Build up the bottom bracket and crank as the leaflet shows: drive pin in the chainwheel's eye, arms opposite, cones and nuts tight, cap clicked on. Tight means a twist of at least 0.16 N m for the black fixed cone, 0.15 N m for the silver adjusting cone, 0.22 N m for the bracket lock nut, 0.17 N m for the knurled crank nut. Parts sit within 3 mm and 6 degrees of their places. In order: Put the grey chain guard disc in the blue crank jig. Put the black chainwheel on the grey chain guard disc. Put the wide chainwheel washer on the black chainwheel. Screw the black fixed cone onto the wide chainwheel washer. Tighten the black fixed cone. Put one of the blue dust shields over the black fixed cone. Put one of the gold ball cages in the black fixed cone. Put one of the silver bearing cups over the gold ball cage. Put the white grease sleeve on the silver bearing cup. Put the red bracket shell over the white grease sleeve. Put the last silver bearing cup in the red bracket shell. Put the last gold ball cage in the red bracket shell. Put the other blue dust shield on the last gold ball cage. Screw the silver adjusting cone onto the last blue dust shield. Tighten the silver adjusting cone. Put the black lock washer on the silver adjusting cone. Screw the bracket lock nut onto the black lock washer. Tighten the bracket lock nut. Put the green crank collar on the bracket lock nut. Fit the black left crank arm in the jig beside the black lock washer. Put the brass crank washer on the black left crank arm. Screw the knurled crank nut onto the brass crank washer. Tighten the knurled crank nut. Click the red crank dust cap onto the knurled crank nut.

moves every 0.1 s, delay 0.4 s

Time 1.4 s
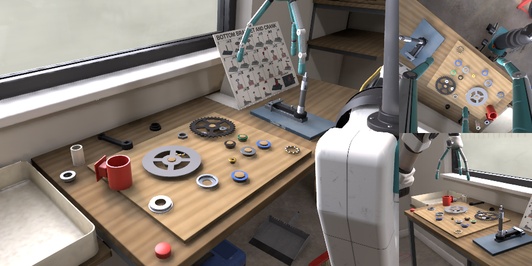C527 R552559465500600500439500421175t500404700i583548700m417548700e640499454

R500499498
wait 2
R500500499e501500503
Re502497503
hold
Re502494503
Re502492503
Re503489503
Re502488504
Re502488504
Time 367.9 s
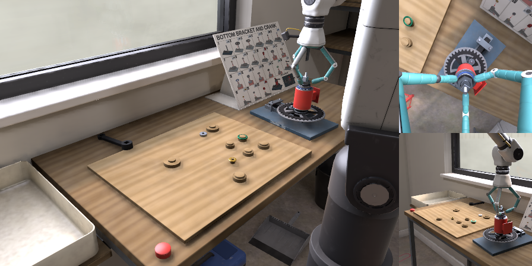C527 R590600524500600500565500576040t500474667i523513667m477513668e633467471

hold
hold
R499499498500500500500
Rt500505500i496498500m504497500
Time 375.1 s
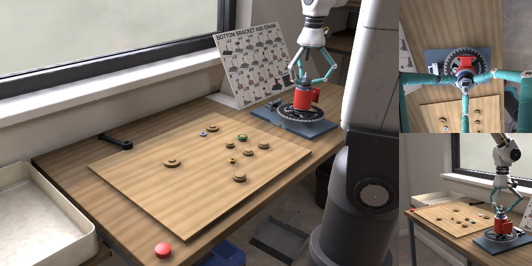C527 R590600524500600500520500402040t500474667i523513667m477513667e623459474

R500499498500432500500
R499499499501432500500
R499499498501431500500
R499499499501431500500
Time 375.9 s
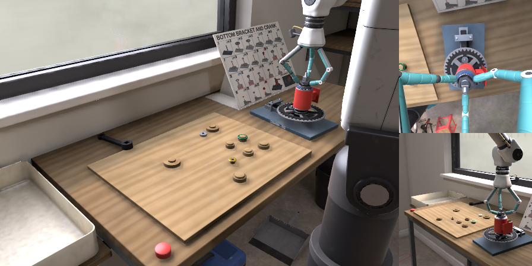C527 R590600524500600500598500519040t500474667i523513667m477513667e631465472

R499499498500453500500
hold
hold
hold
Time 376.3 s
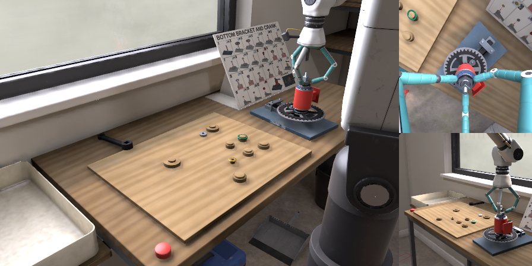C527 R590600524500600500557500582040t500474667i523513667m477513667e634468470

hold
hold
hold
hold
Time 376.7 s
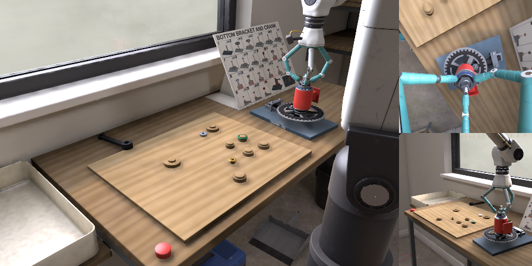C527 R590600524500600500519500598040t500474667i523513667m477513667e635470470

R499499499
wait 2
Rt500505500i496498500m504498500
R499499499500501500500
R499499499500502500500t500505500i496498500m504498500
R499499499500504500500t500505500i496498500m504498500
R500498498500510500500t500505500m504498500
R500498498500520500500t500499500i496498501m499500500
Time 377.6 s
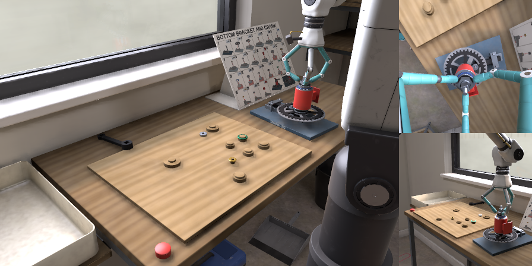C527 R590600524500600500519500598038t500475667i522512667m478513667e635470470

R500498499500536500500t500502498i498498499m503498498e497503503
R499499499500552500500t500508495i491495495m509494495
R499499499500562500500t500511495i489495493m512492494
R499499499500566500500t500509496
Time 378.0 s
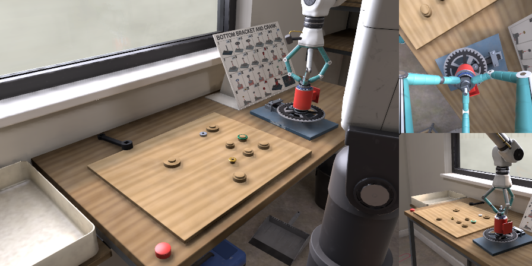C527 R590600524500600500526500597027t500481668i517510667m482511668e635470470

R499499499500568500500t500509496i488495494
R500498498500568500500t500510495i487493493m513492493
R500498498500568500500t500511494i486492491m515491491e491496505
R500498498500568500500t500511494i485492491m516491491
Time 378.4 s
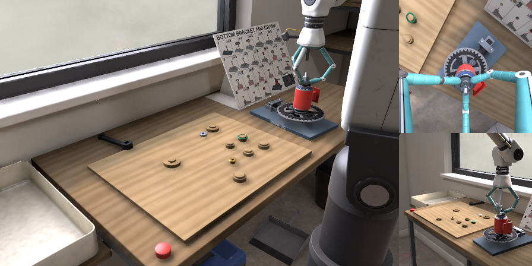C527 R590600524500600500574500567026t500482666i517509667m483510667e633468471

R500498498500569500500
R500499498500569500500t500509497i484491490
R500499498500569499500e489496506
R499499498500568499500
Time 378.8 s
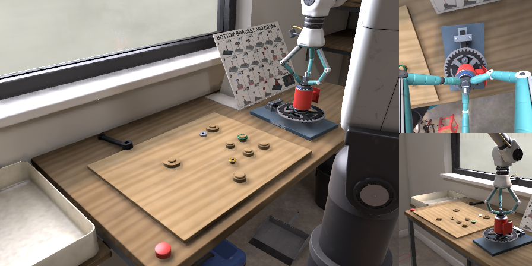C527 R590600524500600500600500506025t500482666i516510667m483510667e630465472

R499499498500568499500
R499499498500568500500t500507498m517492490
R499499498500568500500
R499499498500568500500
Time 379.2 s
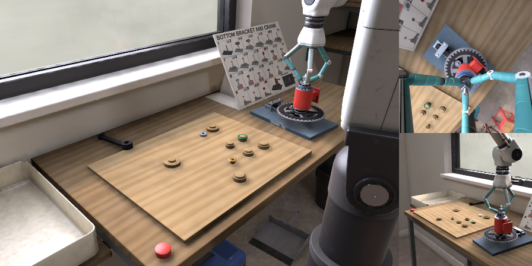C527 R590600524500600500568500427024t500485664i516510667m482510667e627462473

R498500498499568500500
R498500498499568500500
R498500499499568500500e484497507
R499500499500569500500t500507498i484492489m517493490
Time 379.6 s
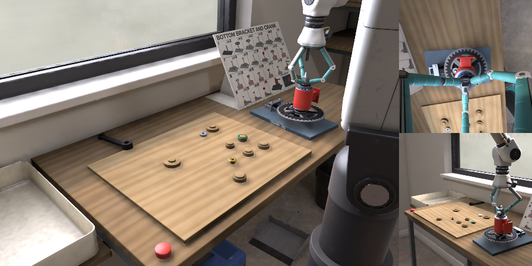C527 R590600524500600500498500400024t500484665i516510667m483510667e623458474

R499500499500569500500
R499500499500568500500
R499500499500568500500
R499500499500568500500
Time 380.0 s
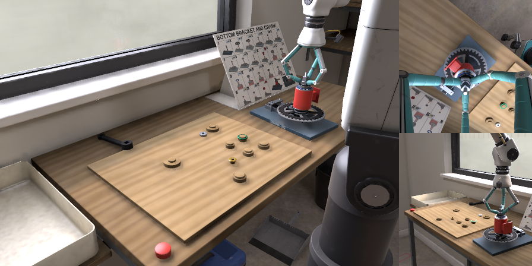C527 R590600524500600500429500430024t500484665i516509667m483510667e617454476

R499500500500568500500e483499506
R499500500500565501500
R500500500500547501500
R500500500500526501500
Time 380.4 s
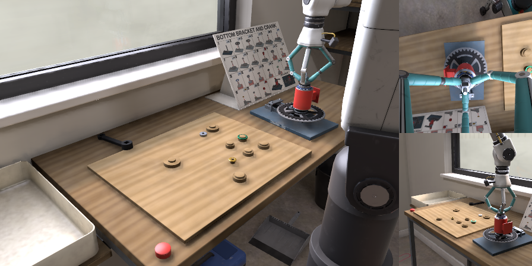C527 R590600524500600500400500501023t500484665i516509666m483510667e610451478

hold
hold
Ri484493490m518494490
hold
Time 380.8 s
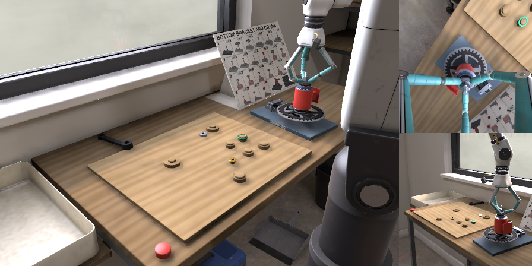C527 R590600524500600500419500559023t500484665i515509666m483509667e604448479

R500499499500500500500
Rt500507499
hold
hold
R500500499500498501500t500504499i490495494m512496494
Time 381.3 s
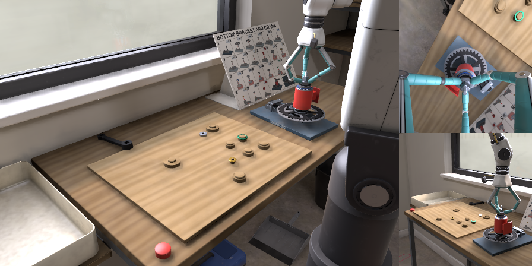C527 R590600524500600500425500566023t500484665i515509666m483509667e603448479

R500501500500495501500t500501499i498499499m502499499
R500502500501488501500t500499499i501500500m499500500
R500502500501479500500t500498500i502501500
R500501499500463500500t500497500i503501500m498502500
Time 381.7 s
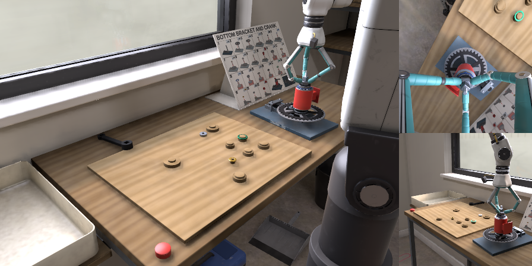C527 R590599524501600500425501566023t500484666i515510666m483510667e603448479

R500501499500448500500t500497501i503501501m497502501
R500501499500437500500t500492502i505503501m494504501
R501500500500432500500t500491503
R500499500500431500500t500492502i503502500
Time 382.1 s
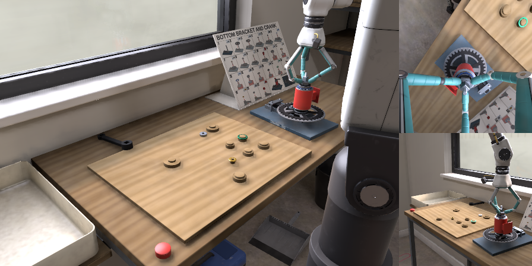C527 R590600524500600500416500555026t500483665i516510666m482510667e604449479

R500499499500431500500t500497501m501500500
R500498498500431500500t500501500i501500500e524518497
R500498498500432500500
R500498499500432500500t500502500
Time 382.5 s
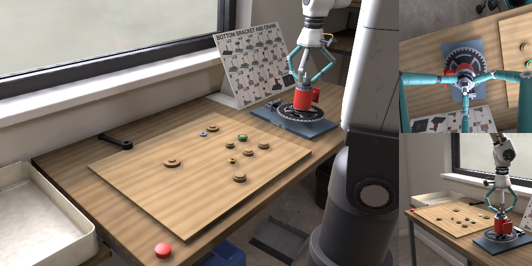C527 R590600524500600500401500489040t500473667i521513667m476514668e610451478

R500499499500432499500
R500499499501432500500
R500499498501432500500
R500498498500432500500
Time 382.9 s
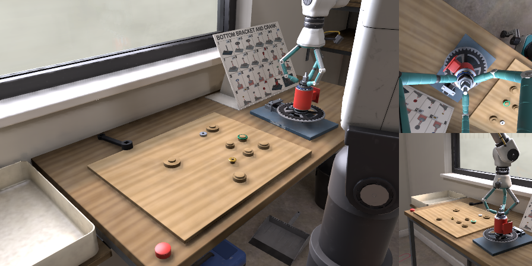C527 R590600524500600500438499422040t500473668i522513667m477513668e618455476

R500499498500432500500
R499499499500432500500e514518498
R500499499501432500500
R499498499501432500500
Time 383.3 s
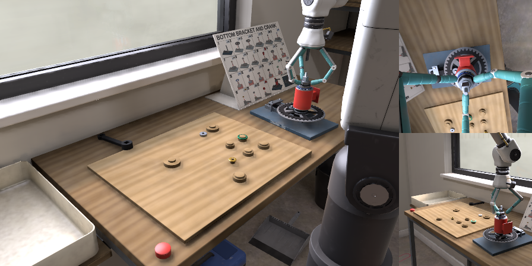C527 R590600524500600500510500401040t500474668i522513667m477513668e623458475

R500499498500432500500
R499499498500432499500
R499499499500432500500
R500499499500431500500e509515498
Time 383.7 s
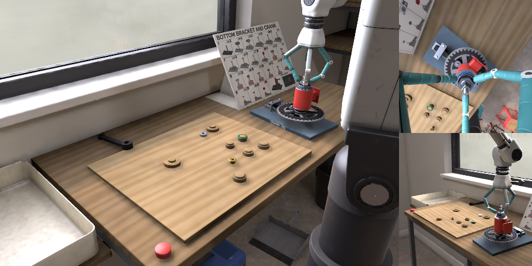C527 R590600524500600500577500436040t500474668i522513667m477513668e627462473

R499498499500431500500
R500498498500432500500
R499498499500432500500
R499499498500432500500
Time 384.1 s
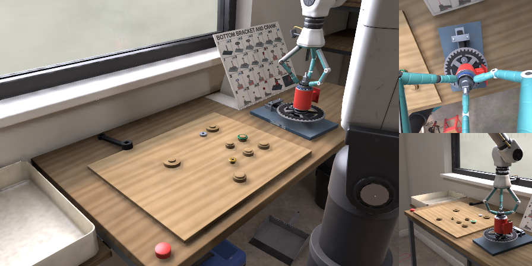C527 R590600524500600500600500509040t500474668i522513667m477513668e630465472

R500499498500435500500e506513499
R500499499500453500500
hold
hold
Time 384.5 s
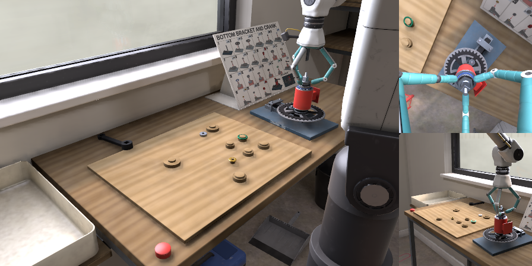C527 R590600524500600500572500570040t500474668i522513667m477513668e633468471

hold
hold
hold
Rt500505500i496497501m504497500
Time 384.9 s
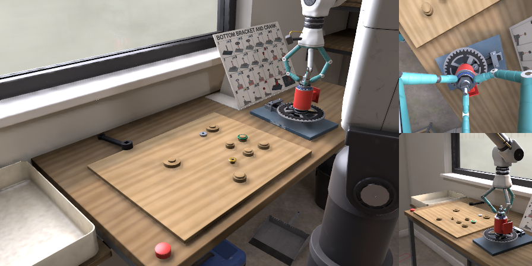C527 R590600524500600500520500598040t500474668i522513667m477513668e635471470

R499498498500501500500
R499498498500502500500t500505500i496497500m504497500
R499498498500504500500t500505500i495497500m504498500
R500499498501510500500t500505500m501500500
R500499499501520500500t500501500i499500500
R500499499500536500500t500505496i494497496m507495496
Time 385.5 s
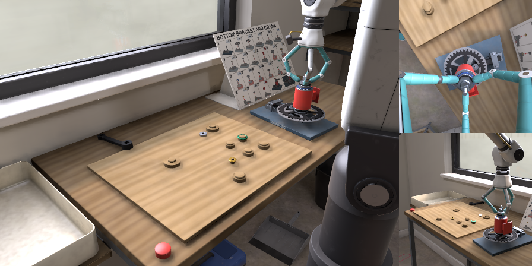C527 R590600524500600500519500598032t500478668i519511668m480511668e635471470

R500499499500552500500t500509494i489494493m511492493
R500499499500562500500m511492493e493499505
R499498499500566500500m510493494
R499498499500568500500t500510495i488494494m512493494
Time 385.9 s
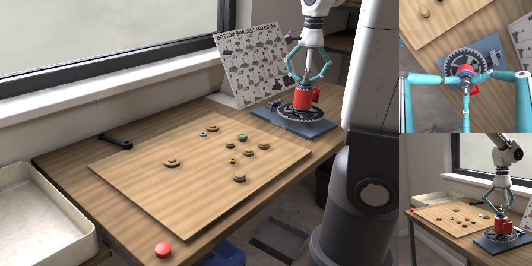C527 R590600524500600500529500596028t500481668i517509668m482511668e635470470

R500498498500568500500t500511494i486493492m514492492
R500498498500569500500t500512493i485492491m515491491
R500498498500568500500
R500498498500568500500t500511494e491497505
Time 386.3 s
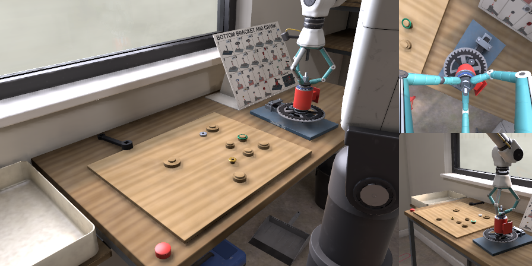C527 R590600524500600500580500560025t500482667i516509667m483510667e633468471

R500498498500568500500t500511495
R500499498500568500500
R499499498500569500500
R499499498500569500500
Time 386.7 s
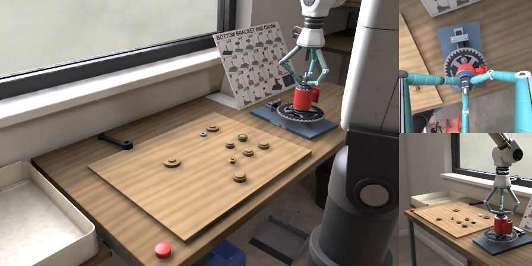C527 R590600524500600500599500487025t500483666i516510667m483510667e630465472

R499499498500568500500
R499499498500568500500e487497507
R499499498500568499500
R499499498499568499500
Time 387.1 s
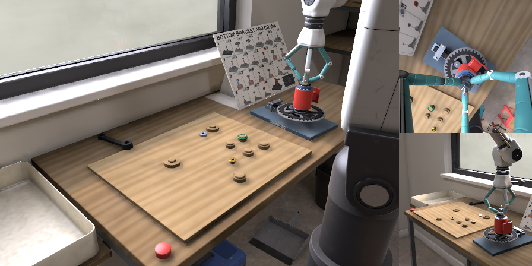C527 R590600524500600500569500427023t500485664i516510667m483510667e627462473

R498499498499568500500
R498499498500568500500
R498499498500568500500
R498499499500569500500
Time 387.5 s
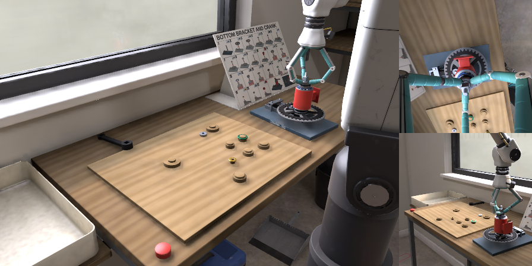C527 R590600524500600500488500401023t500485664i516510667m483509667e623458474

R499499499500569500500t500510495i486491492m515493492e483498507
R499499499500568500500
R499499499500568500500
R499499499500568500500
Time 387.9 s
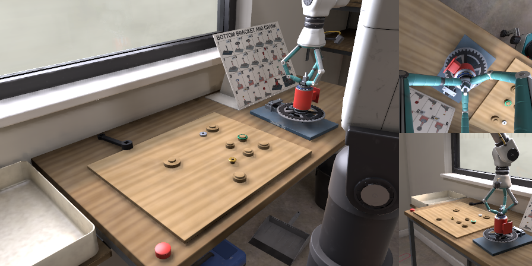C527 R590600524500600500422500437023t500484664i516509667m483509667e616454476

R499499499500565500500
R499499500500547500500
hold
Rt500509496i489493494m513494494
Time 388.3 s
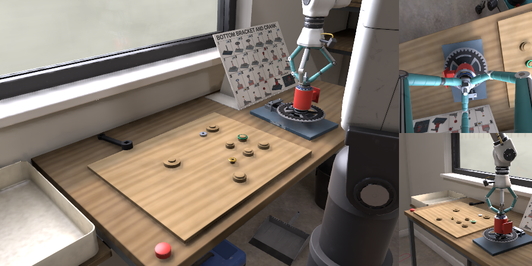C527 R590600524500600500401500510023t500484664i516509667m483509667e610451478

Rt500510495i487492493m515493493
Rt500511494i486491492m515493492
hold
Rt500506497i493496496m508496496
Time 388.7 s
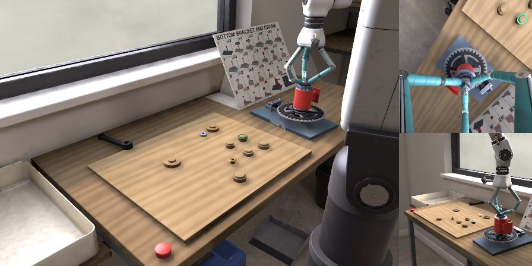C527 R590600524500600499423501564023t500484665i516509667m483509667e604449479

R500500499501498500500t500500501i500500501m501500500
R500500499501493500500t500499500i501500500m499500500
R500500499500485500500t500498500i502501500m498501500
R500501499500471500500t500497500m498501500
R501500499500455500500t500497500i502502500m498502500
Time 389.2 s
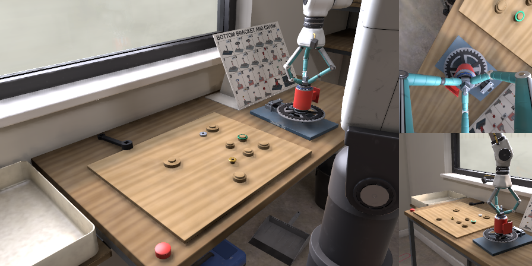C527 R590600524500600500425501566023t500484665i516509667m483509667e603449479

R501500499500442500500t500492502i505503500m496503500e525516498
R501500499500434500500t500491503m497503500
R500500499500432500500t500492503
R501499499500431500500t500498502
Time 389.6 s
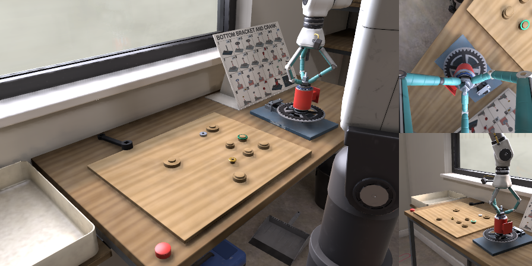C527 R590600524500600500413500549028t500482664i518510667m480510667e605449479

R500498499500432499500t500501500
R500498498500432499500t500502500
R500499498500432499500
R500499498500432500500
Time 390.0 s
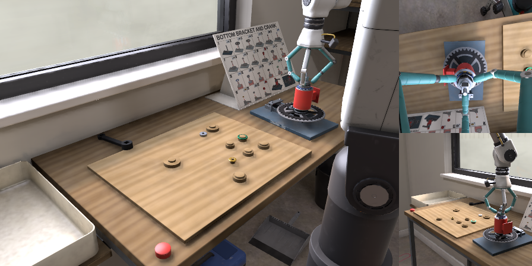C527 R590600524500600500401500488041t500472667i522513667m477513667e612452477

R500499499500432500500
R500498499500432500500
R499498499500432500500e517518497
R499498499500432500500
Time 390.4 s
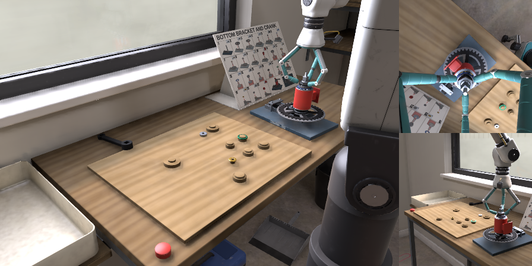C527 R590600524500600500438500422040t500473668i522513667m477513667e618456476

R500499498500432500500
R500499498500432500500
R500499498501432500500
R499499499501432500500
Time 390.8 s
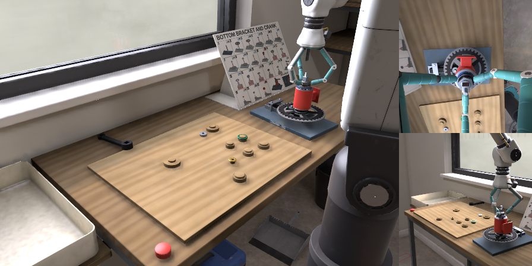C527 R590600524500600500520500402040t500473668i522513667m477513667e624459474

R499498499500432500500
R499498499500431500500
R500499499500431500500e509516499
R500499498500432500500
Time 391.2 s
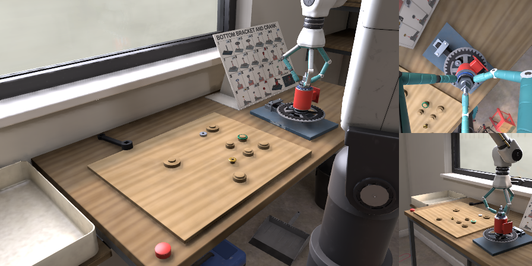C527 R590600524500600500583500444040t500473668i522513667m477513667e628463473

R500499498500432500500
R499499498500432500500
R499499499500432500500
R499498499500432500500e506514499
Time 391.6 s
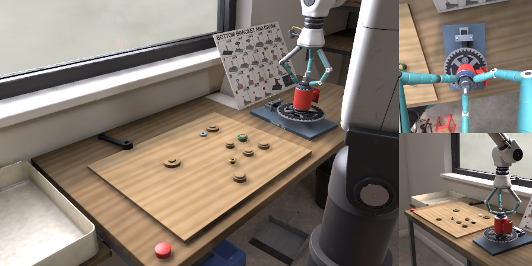C527 R590600524500600500600500510040t500473668i522513667m477513667e631466472

R500498499500443500500
R500498499500464500500
hold
hold
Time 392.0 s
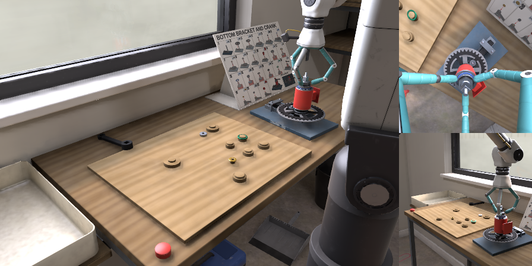C527 R590600524500600500557500582040t500473668i522513667m477513667e634469471

hold
hold
Rt500503500i498499500m502499500
R499499498500501500500t500505500i496497500m504498500
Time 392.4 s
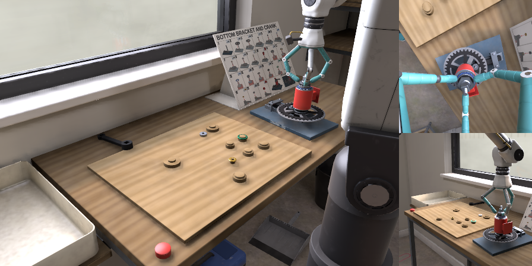C527 R590600524500600500519500598040t500473668i522513667m477513667e635471470

R499499498500502500500t500505500m504498500
R499499498500504500500t500505500i496498500m504498500
R499498499500511500500t500505500i496498500m504498500
R499498499500520500500t500505500i496498500m504498500
R499498499501536500500t500502499i498499499m503498499
R500499499501551500500t500507495i492496495m508494495
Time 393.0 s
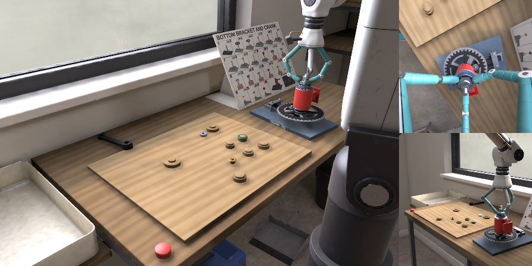C527 R590600524500600500520500598032t500478668i519511667m480511667e635471470

R500499499500562500500t500512492i486493492m514491491e493498505
R499499499500567500500t500513492i485492491m515491491
R500498499500568500500
R500498498500568500500
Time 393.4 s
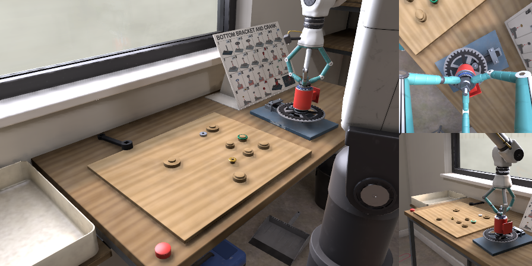C527 R590600524500600500539500592027t500481669i517510668m482511668e635470470

R500498498500568500500e491496505
R500498498500568500500t500511494m515491491
R500498498500568500500
R500498498500568500500
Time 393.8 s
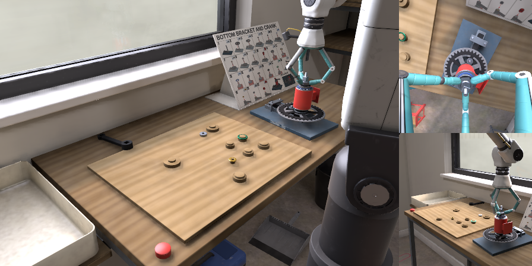C527 R590600524500600500590500544025t500482666i516510667m483510667e632467471

R499498498500569500500e491497505
R499498498500569500500
R499498498500568500500
R499498498500568500500
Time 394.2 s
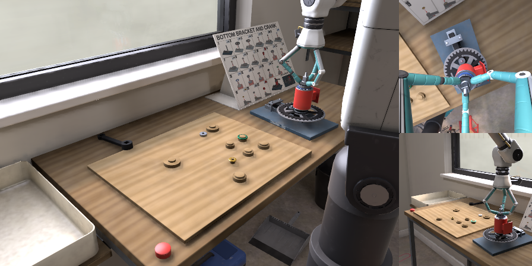C527 R590600524500600500595500468025t500483666i516510667m483510667e629464472

R499498498500568500500
R499498498501568500500
R499498498501568500500
R499498498501569500500
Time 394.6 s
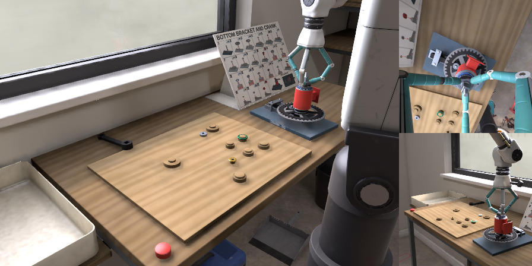C527 R590600524500600500545500411025t500482666i516510667m483510667e626462474

R499498498500569500500e485496506
R499498498500568500500
R498498499500568500500
R499497499500568500500
